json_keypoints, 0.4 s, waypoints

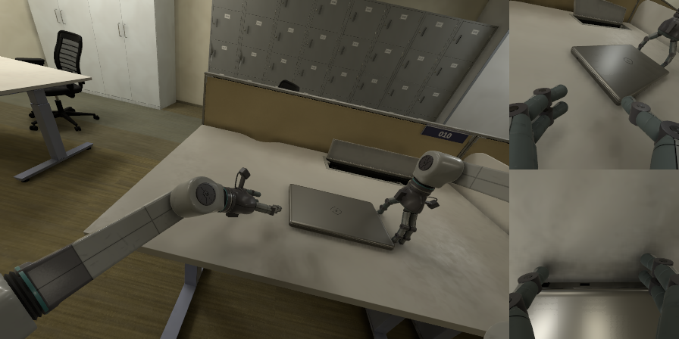R 308 -795 19, 3 4 -100, -74 67 0, 112, tips 0 -65 145, 12 64 147, -12 64 147. L 542 -420 66, -1 -91 -41, -96 -10 26, 66, tips 0 43 146, 12 -40 147, -12 -40 147. Camera 240 -63 454, 62 -59 -52, -59 -79 18
{"right": {"points": [303.5, -799.6, 138.8, 356.5, -838.9, 18.7, 258.5, -750.1, 19.2], "thumb": [0.0, -65.3, 145.3], "index": [11.5, 64.1, 146.7], "middle": [-11.5, 64.1, 146.7]}, "left": {"points": [543.7, -310.4, 114.7, 500.9, -424.4, 76.8, 583.3, -415.4, 54.3], "thumb": [0.0, 42.6, 145.6], "index": [11.5, -40.4, 146.9], "middle": [-11.5, -40.5, 146.9]}}

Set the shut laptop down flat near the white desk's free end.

{"right": {"points": [344.9, -779.8, 137.7, 401.7, -814.3, 18.0, 295.5, -736.1, 17.7], "thumb": [0.0, -64.8, 145.7], "index": [11.5, 63.8, 146.5], "middle": [-11.5, 64.4, 146.7]}, "left": {"points": [540.2, -316.1, 94.5, 498.2, -430.5, 56.8, 581.1, -420.8, 34.2], "thumb": [0.0, 42.4, 145.9], "index": [11.5, -40.8, 146.9], "middle": [-11.5, -40.8, 146.9]}}
